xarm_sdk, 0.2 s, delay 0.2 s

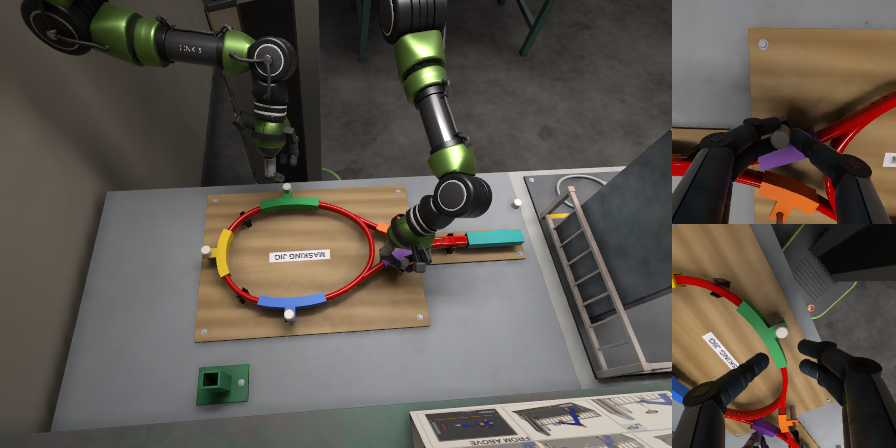R 237 -80 139, 3 9 -100, -76 65 3, 30, tips 0 -24 145, 12 23 146, -12 23 147. L 511 88 61, 14 -1 -99, -38 -92 -4, 8, tips 0 12 144, 12 -11 145, -12 -13 145. Base. Camera 731 -178 825, -42 19 -89, 38 92 2
right.set_servo_cartesian([236.7, -80.1, 138.8, 178.1, 5.1, -130.7])
right.set_gripper_position(201)
right.move_thumb(0.0, -24.2, 145.3)
right.move_index(11.5, 22.6, 146.5)
right.move_middle(-11.5, 23.0, 146.6)
left.set_servo_cartesian([511.1, 87.6, 60.7, -177.6, -7.7, -22.7])
left.set_gripper_position(51)
left.move_thumb(0.0, 12.3, 144.3)
left.move_index(11.5, -11.3, 145.3)
left.move_middle(-11.5, -13.4, 144.5)
base.move(0.0, 0.0, 0.0)

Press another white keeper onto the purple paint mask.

right.set_servo_cartesian([239.8, -80.0, 138.4, 178.0, 5.1, -130.7])
right.set_gripper_position(202)
right.move_thumb(0.0, -24.1, 145.4)
right.move_index(11.5, 22.7, 146.4)
right.move_middle(-11.5, 23.4, 146.0)
left.set_servo_cartesian([511.9, 88.0, 67.8, -177.9, -7.4, -22.6])
left.set_gripper_position(0)
left.move_thumb(0.0, -7.8, 134.9)
left.move_index(11.5, 3.5, 139.2)
left.move_middle(-11.5, 2.5, 138.9)
base.move(0.0, -0.1, 0.0)
